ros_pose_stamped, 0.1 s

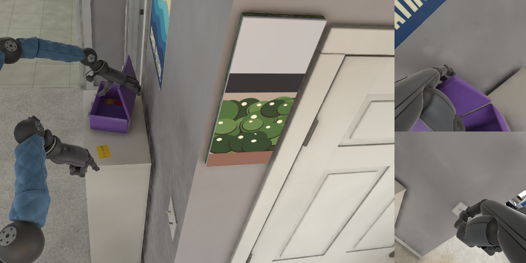R 432 2 370, 0 0 -100, 100 0 0, 0, tips 35 77 94, 29 106 123, 6 40 65, -13 38 59. L 623 555 194, 11 -1 -99, -99 10 -11, 96, tips 17 37 106, 32 -129 106, 6 -131 107, -20 -130 104. Camera 453 -795 1336, 28 67 -69, 96 -24 15
right_pose: {position: {x: 0.4323, y: 0.0024, z: 0.3701}, orientation: {x: -0.707, y: -0.707, z: 0.002, w: 0.000}}
right_gripper: {position: 0.0000}
right_thumb: {thumb_x: 0.0352, thumb_y: 0.0770, thumb_z: 0.0941}
right_index: {index_x: 0.0291, index_y: 0.1064, index_z: 0.1233}
right_middle: {middle_x: 0.0056, middle_y: 0.0402, middle_z: 0.0647}
right_ring: {ring_x: -0.0130, ring_y: 0.0375, ring_z: 0.0593}
left_pose: {position: {x: 0.6232, y: 0.5549, z: 0.1937}, orientation: {x: -0.669, y: 0.742, z: -0.040, w: 0.037}}
left_gripper: {position: 0.0960}
left_thumb: {thumb_x: 0.0166, thumb_y: 0.0367, thumb_z: 0.1065}
left_index: {index_x: 0.0318, index_y: -0.1295, index_z: 0.1064}
left_middle: {middle_x: 0.0056, middle_y: -0.1311, middle_z: 0.1073}
left_ring: {ring_x: -0.0205, ring_y: -0.1303, ring_z: 0.1044}

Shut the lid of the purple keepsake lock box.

right_pose: {position: {x: 0.4320, y: 0.0022, z: 0.3700}, orientation: {x: -0.707, y: -0.707, z: 0.001, w: 0.000}}
right_thumb: {thumb_x: 0.0351, thumb_y: 0.0770, thumb_z: 0.0939}
right_index: {index_x: 0.0295, index_y: 0.1103, index_z: 0.1208}
right_middle: {middle_x: 0.0056, middle_y: 0.0402, middle_z: 0.0651}
right_ring: {ring_x: -0.0128, ring_y: 0.0377, ring_z: 0.0596}
left_pose: {position: {x: 0.6173, y: 0.5569, z: 0.1838}, orientation: {x: -0.669, y: 0.741, z: -0.042, w: 0.040}}
left_thumb: {thumb_x: 0.0167, thumb_y: 0.0367, thumb_z: 0.1068}
left_index: {index_x: 0.0321, index_y: -0.1295, index_z: 0.1064}
left_middle: {middle_x: 0.0056, middle_y: -0.1309, middle_z: 0.1075}
left_ring: {ring_x: -0.0208, ring_y: -0.1303, ring_z: 0.1043}
